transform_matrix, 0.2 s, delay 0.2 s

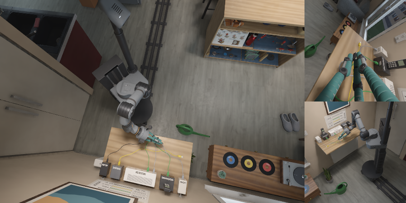R 557 -67 107, 80 33 -50, 46 21 86, 15. Base. Camera 567 -62 1368, -23 13 -96, 66 75 -6
matrix: -0.393 0.458 0.798 0.557 0.920 0.206 0.335 -0.067 -0.011 0.865 -0.502 0.107; gripper: 0.015
base: 0.000 0.000 0.000

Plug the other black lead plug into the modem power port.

matrix: -0.109 0.492 0.864 0.551 0.994 0.064 0.089 -0.087 -0.011 0.869 -0.495 0.138; gripper: 0.000
